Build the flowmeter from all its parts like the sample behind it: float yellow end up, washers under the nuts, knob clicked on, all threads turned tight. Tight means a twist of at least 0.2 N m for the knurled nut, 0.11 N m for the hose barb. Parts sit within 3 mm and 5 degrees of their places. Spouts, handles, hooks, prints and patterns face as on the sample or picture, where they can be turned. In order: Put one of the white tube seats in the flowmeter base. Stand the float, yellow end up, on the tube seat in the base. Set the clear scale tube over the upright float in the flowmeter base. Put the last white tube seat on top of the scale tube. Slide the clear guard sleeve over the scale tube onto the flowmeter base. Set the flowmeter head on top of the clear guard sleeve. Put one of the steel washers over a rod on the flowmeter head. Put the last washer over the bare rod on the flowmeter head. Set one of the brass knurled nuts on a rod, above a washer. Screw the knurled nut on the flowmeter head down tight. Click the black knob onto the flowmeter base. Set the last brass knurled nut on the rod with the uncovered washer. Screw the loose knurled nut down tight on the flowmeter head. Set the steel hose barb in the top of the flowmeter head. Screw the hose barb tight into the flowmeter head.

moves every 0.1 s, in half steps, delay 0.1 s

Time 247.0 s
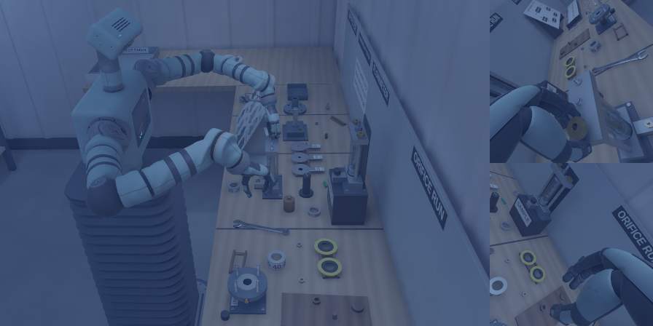C535 R501696492500600500595500530031t513518604i520561605m505561606e414665452 L517735633499600502451498587028t512482604i521440605m504441605e451683697

L496496499498400498500i499501500
L498496498498400498500
L500496498500398498500t501500500m501498500
L500496500500398498500
L498496500500398498500i500499500
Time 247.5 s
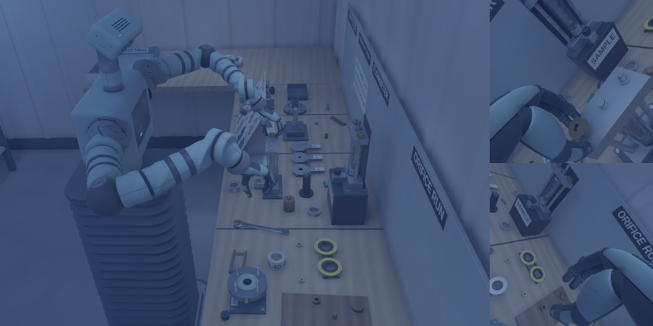C535 R501696492500600500595500530031t513518604i520561605m505561606e415666452 L516735633499600500400499509029t512482604i520441605m505441605e452678697

L498496500500398500500
L498496498502406500500
L498496498502442500500
L496496501
hold
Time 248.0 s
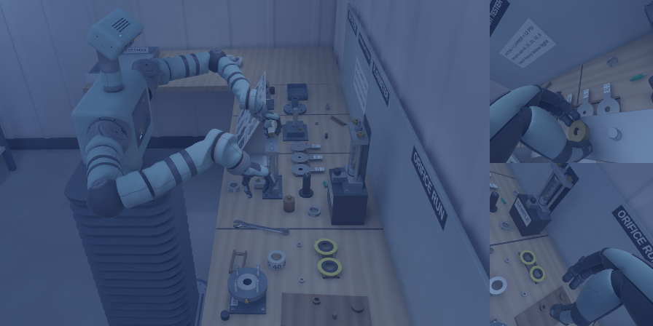C535 R502696491500600500595500530031t513518604i520561605m505561606e415666452 L517734632500600500420500440030t513482604i520440605m505439606e463678684

hold
hold
hold
Lt500496500i500505500m500506500
hold
Lt500496500i500505500m500506500
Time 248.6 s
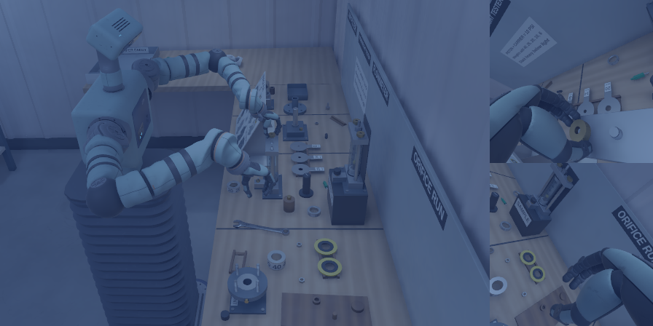C535 R501696492500600500595500530031t513518604i520561605m505561606e415666452 L517734633500600500420500440028t513481604i520441605m505440606e463677684

Lt500501500i500505500m500506500
Li500505500m500506500
Li500501500m500504500
Lt501492499i500502499m500502498
Lt501485497i499505498m500504497
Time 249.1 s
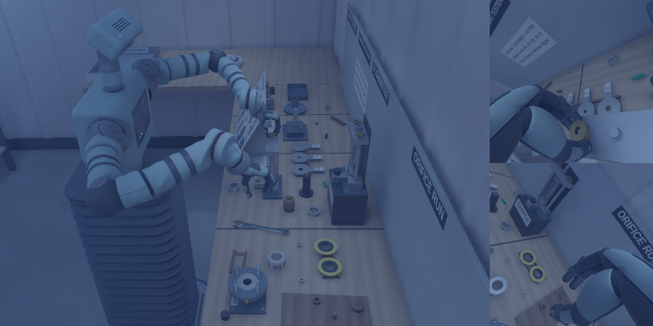C535 R501696492500600500595500530031t513518604i520561605m505561606e415665452 L517734633500600500420500440022t512482604i520446606m505448606e463677684

Lt501486497
Li499506498m500505498
L498498502500522500500
L498498502500564500500i499507498
L498498502500594500500
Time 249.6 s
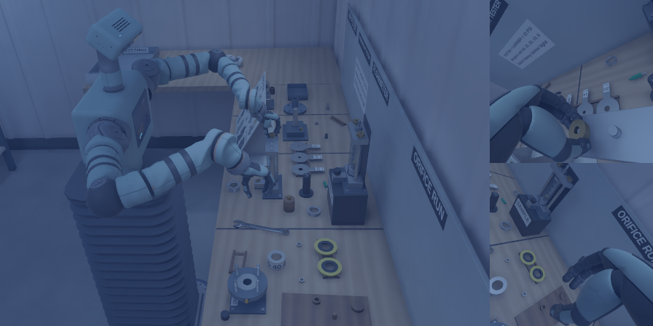C535 R501696491500600500595500530031t513518604i520561605m505561606e415665452 L517734632500600500416500445019t513479604i520446605m506448605e462678685

L496498503498602500500t501487497m499506498
L496498501498604500500t501486496i499508498m499507497
L496498501500604500500t500485496i499509497m499508497
L496498501498604500500t500485496i498510497
L496498503498604500500
